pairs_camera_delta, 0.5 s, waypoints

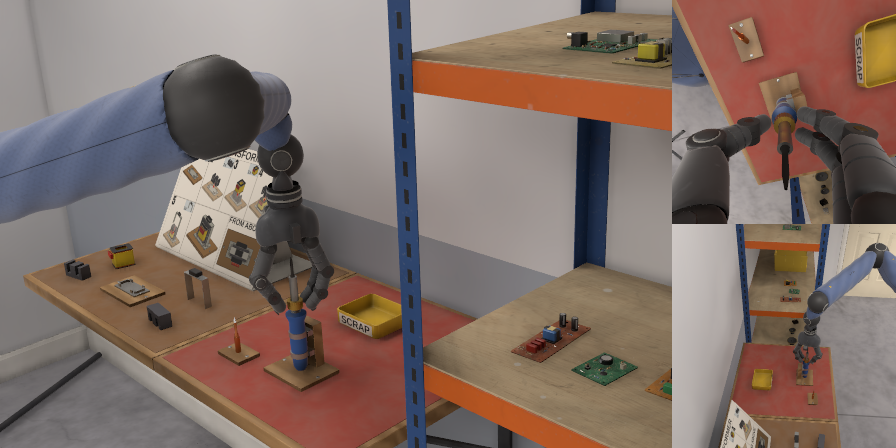R -74 132 1557, 7 94 35, 92 -19 33, 32, tips 0 -28 177, 15 26 178, -15 26 178. Base. Camera 800, -7 -94 -34

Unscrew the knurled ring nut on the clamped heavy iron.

position x=+0 y=+0 z=+0 rotation rx=-0.1 ry=-0.5 rz=-0.1 grip=-10 thumb thumb_x=+0 thumb_y=+5 thumb_z=+0 index index_x=+0 index_y=-5 index_z=+0 middle middle_x=+0 middle_y=-5 middle_z=+0
